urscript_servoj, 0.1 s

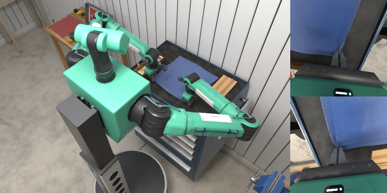R joints 66 44 -89 118 -114 84 -15, 468 -160 978, 2 0 -100, 100 0 2, 5. L joints 84 37 -110 115 -107 71 -8, 477 138 977, 3 0 -100, -100 1 -3, 4. Torso joints 795. Base. Camera -299 -613 2175, 41 46 -79, 68 -73 -7
servoj([1.1484, 0.7599, -1.5508, 2.0565, -1.9949, 1.4676, -0.2577]) # right
rq_move(245) # right
servoj([1.4662, 0.6543, -1.9242, 2.0157, -1.8692, 1.2323, -0.1445]) # left
rq_move(245) # left
set_torso([0.795])
set_base([0.000, 0.000, 0.0000])

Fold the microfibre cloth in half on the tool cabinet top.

servoj([1.1640, 0.7585, -1.5387, 2.0497, -1.9687, 1.4814, -0.2641]) # right
rq_move(255) # right
servoj([1.4944, 0.6508, -1.9275, 2.0058, -1.8335, 1.2321, -0.1617]) # left
rq_move(255) # left
set_torso([0.797])
set_base([0.000, 0.000, -0.0001])
